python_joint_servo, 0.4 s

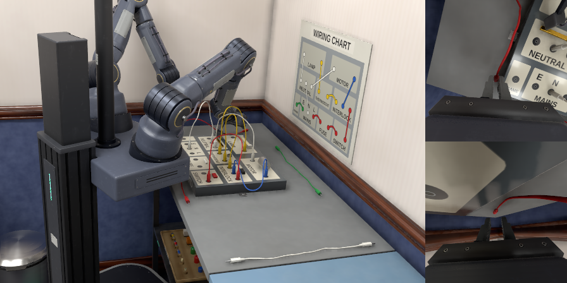R joints -15 75 11 84 -151 35 -49, 643 84 47, 78 27 -57, -33 94 0, 24. L joints 10 39 17 132 -93 29 81, 370 157 60, 21 -3 -98, -16 -99 0, 11. Torso joints 534. Base. Camera -745 -1318 750, 62 70 -37, 76 -64 6
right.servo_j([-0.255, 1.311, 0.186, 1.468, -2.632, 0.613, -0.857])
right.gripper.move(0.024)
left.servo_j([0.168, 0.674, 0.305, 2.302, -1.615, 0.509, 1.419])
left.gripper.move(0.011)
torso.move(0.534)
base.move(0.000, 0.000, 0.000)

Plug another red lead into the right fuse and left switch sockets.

right.servo_j([-0.282, 1.372, 0.147, 1.311, -2.558, 0.515, -0.916])
left.gripper.move(0.000)
